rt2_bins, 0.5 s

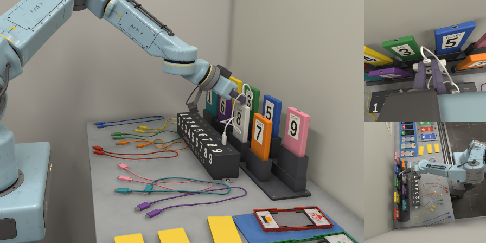R 665 144 974, 85 0 -52, 0 -100 -1, 11. Base. Camera 254 -732 1212, 27 91 -31, 96 -27 3

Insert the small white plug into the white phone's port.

0 128 128 132 128 128 128 254 128 128 128
